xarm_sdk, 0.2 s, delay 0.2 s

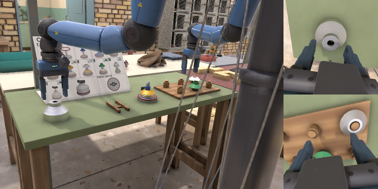R 488 -342 96, 0 0 -100, 0 -100 0, 84. L 406 425 93, 0 0 -100, 0 -100 0, 64. Base. Camera -408 623 379, 77 -55 -33, -56 -82 6
right.set_servo_cartesian([487.7, -342.1, 95.9, -179.8, 0.3, 0.1])
right.set_gripper_position(761)
left.set_servo_cartesian([406.0, 424.5, 93.2, -180.0, 0.1, 0.0])
left.set_gripper_position(578)
base.move(0.0, 0.0, 0.0)

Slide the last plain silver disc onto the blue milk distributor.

right.set_servo_cartesian([501.2, -403.2, 84.6, -180.2, 0.2, 0.0])
left.set_servo_cartesian([406.1, 424.4, 93.2, -180.0, 0.1, 0.0])
base.move(-0.1, -0.1, 0.0)
